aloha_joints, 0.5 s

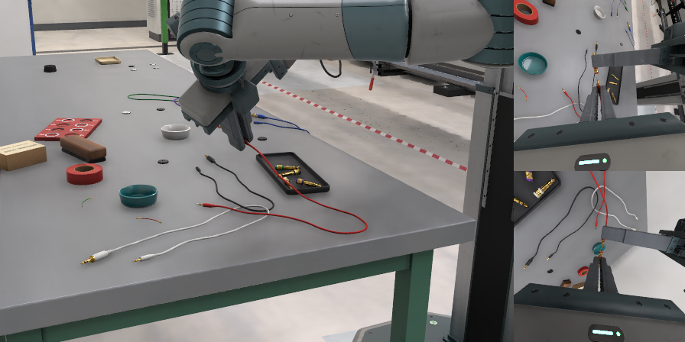R joints 100 1 -110 102 -129 80 -16, 671 103 132, 70 1 -71, 56 60 57, 5. L joints 78 33 -80 63 -56 94 -37, 648 164 106, -41 -57 -71, -78 -18 60, 7. Torso joints 711. Base. Camera 1053 1083 387, -40 -86 -32, -91 42 1
[1.366, 0.579, -1.390, 1.104, -0.979, 1.634, -0.651, 0.06, 1.746, 0.020, -1.927, 1.780, -2.260, 1.388, -0.274, 0.04, 0.711, 0.000, 0.000, 0.000]

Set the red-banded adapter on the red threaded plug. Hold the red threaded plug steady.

[1.366, 0.579, -1.390, 1.105, -0.979, 1.634, -0.651, 0.00, 1.734, -0.007, -1.921, 1.764, -2.253, 1.393, -0.266, 0.00, 0.711, 0.000, 0.000, 0.000]
